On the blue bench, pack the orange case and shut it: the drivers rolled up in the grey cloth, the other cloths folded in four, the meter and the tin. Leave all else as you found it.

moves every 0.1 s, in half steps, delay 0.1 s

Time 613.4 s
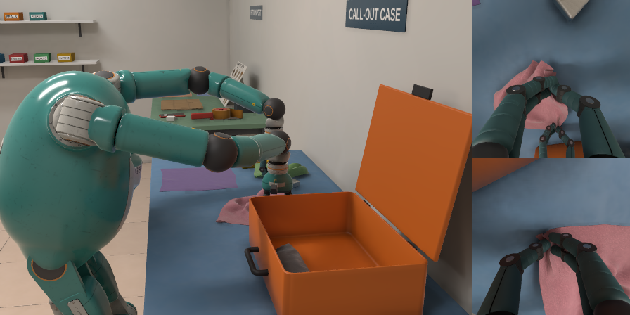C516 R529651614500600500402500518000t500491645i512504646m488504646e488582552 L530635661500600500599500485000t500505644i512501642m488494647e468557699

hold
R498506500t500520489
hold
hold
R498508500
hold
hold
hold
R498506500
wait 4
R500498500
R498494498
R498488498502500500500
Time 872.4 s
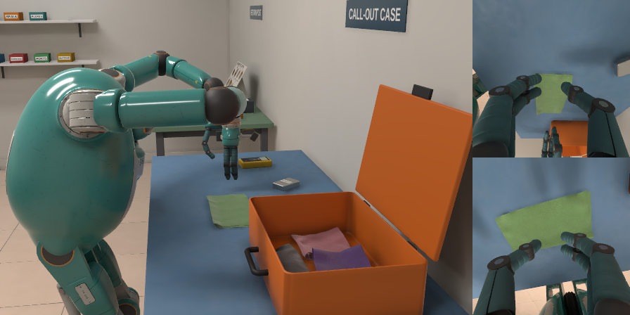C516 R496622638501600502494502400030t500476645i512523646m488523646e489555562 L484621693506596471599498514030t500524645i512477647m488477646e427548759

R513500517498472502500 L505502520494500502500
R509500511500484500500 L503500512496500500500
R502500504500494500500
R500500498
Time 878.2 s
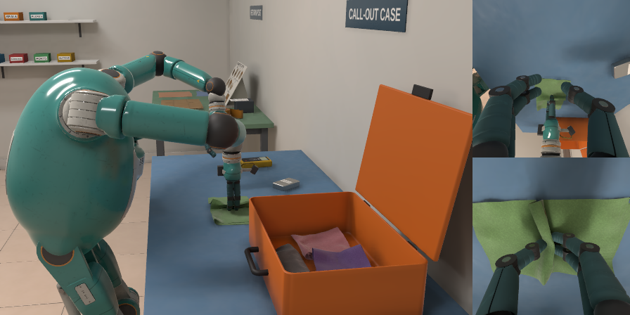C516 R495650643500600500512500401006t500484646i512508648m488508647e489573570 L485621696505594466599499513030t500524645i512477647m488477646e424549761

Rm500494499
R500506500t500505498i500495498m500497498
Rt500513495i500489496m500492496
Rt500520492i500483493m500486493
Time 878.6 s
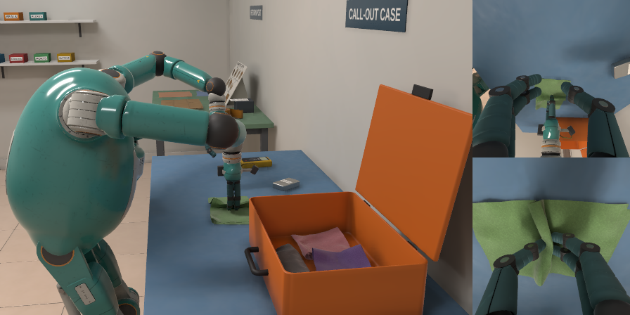C516 R495651642500600500513500401005t500484645i512507647m488504646e489573570 L485621696505594466599499513030t500524645i512477647m488477646e424549761

Rt500521490i500483492m500485492
R498506498
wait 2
R498508498t500519491
hold
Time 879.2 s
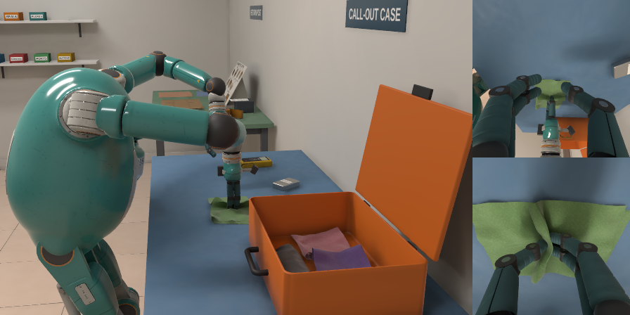C516 R495651643500600501512501401000t500486644i512503646m488502645e489573570 L485621696505594466599499513030t500524645i512477647m488477646e424549761

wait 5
R500506498
hold
hold
R498508498
hold
R498506498
hold
R500508498
hold
hold
hold
R500492498
R498482498
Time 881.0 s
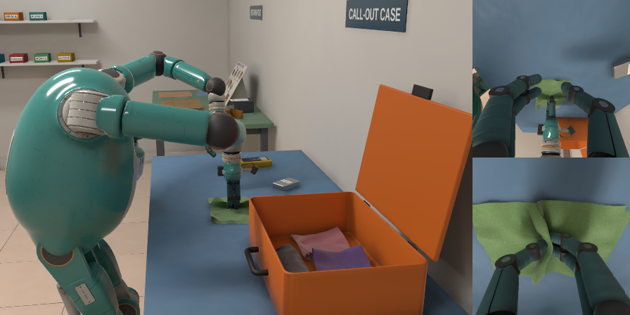C516 R495651643500600500513500401000t500486644i512503646m488502645e489573570 L485621696505594466599499513030t500524645i512477647m488477646e424549761

R498476498
R498474500
R500472500
R500472500500498500500
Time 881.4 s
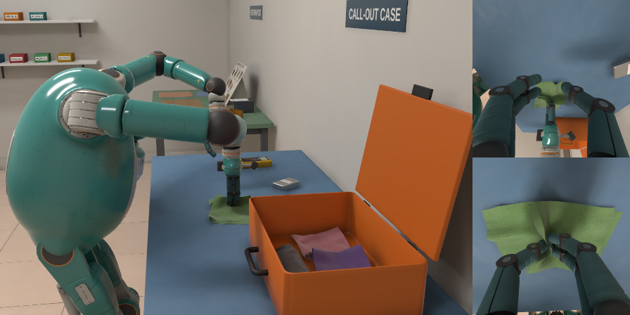C516 R495646642500600500513500401000t500488644i512501645m488502645e489570569 L485621696505594466599499513030t500524645i512477647m488477646e424549761

R500472500
R498474500 L500502500
R498474500
R500474500
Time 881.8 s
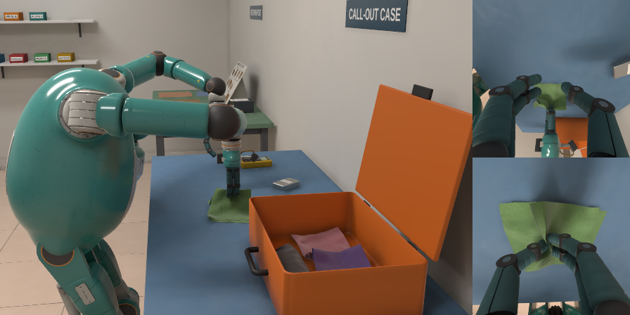C516 R495640642500600500513500401000t500488644i512501645m488502645e490567568 L485621696505594466599499513030t500524645i512477647m488477646e424549761

R500484500
hold
hold
hold
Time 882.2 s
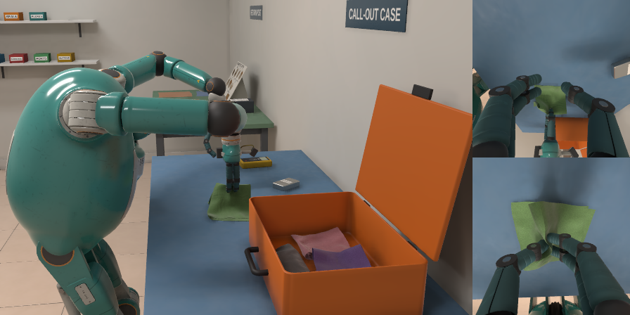C516 R495636642500600500513500401000t500488644i512501645m488502645e490564568 L485621696505594466599499513030t500524645i512477647m488477646e424549761

hold
R500484502
R500468502
R500460502
R500460500
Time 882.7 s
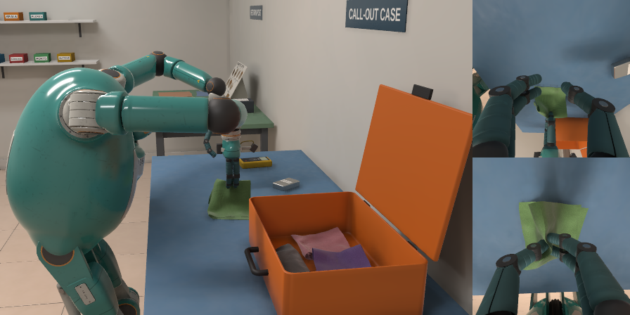C516 R495632642500600500513500401000t500488644i512501645m488502645e490563568 L485621696505594466599499513030t500524645i512477647m488477646e424549761

R500462500
R500462500
R500462502498500502500
R500460502
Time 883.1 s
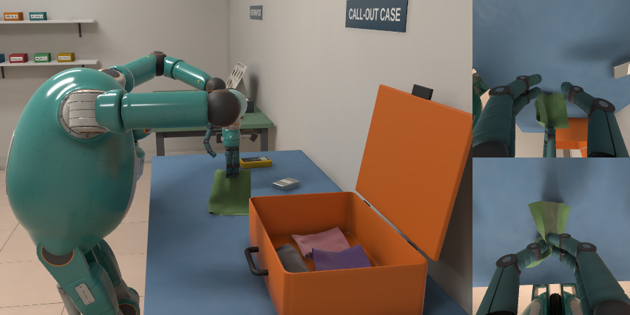C516 R495623642500600500513500401000t500488644i512501645m488502645e490558568 L485621696505594466599499513030t500524645i512477647m488477646e424549761

R500454498
R502446492
R505444490
R504448492
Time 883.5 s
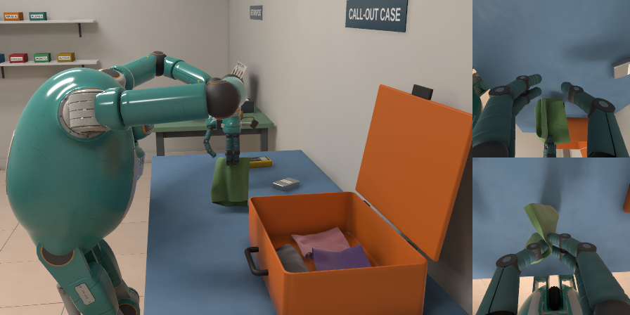C516 R495612642500600499513499401000t500488644i512501645m488501645e489552567 L485621696505594466599499513030t500524645i512477647m488477646e424549761

R502468496
hold
R500500500
hold
